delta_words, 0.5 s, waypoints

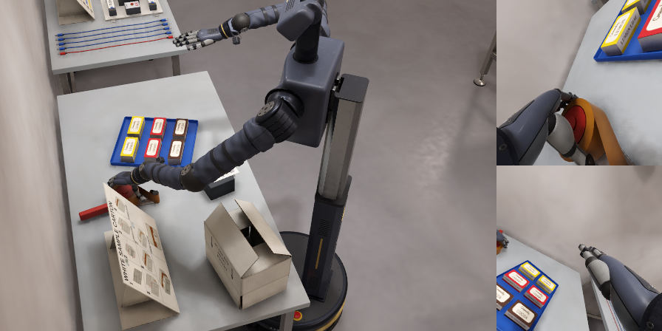R -176 1253 1852, -41 91 -4, -91 -41 -9, 30, tips 56 104 74, 27 144 97, 5 154 102, -18 145 97, -40 123 85. L -452 1612 1427, -19 98 -9, 85 12 -51, 96, tips 16 37 105, 21 -108 123, 4 -102 126, -13 -100 121, -28 -100 105. Base. Camera 1648, 1 71 70, 100 -2 0

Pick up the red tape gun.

R left 1 near 1 tipaway 0 close 1t500500500i500499501m500500500l500499501 L right 1 down 5 near 3 tipaway 2 cw 1 tipleft 4t499494504i499504501m500500500r500500500l500500500 B500500500
